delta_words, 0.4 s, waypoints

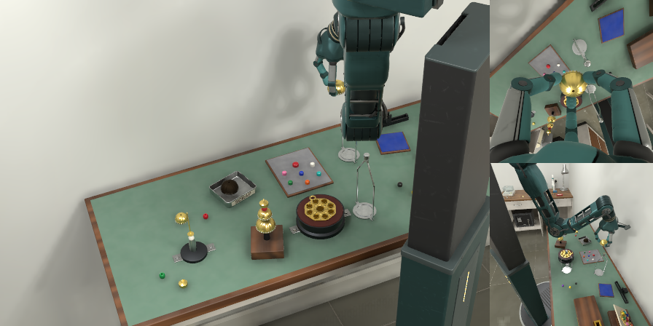R 147 1108 1585, 1 100 0, 72 -1 -70, 40, tips 0 -27 152, 26 15 152, -25 15 152. Base. Camera 2179, -5 65 76, 100 8 0

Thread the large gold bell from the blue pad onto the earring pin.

R left 93 near 45 ccw 10 close 15t500508497i489494496m510494496 B500500500
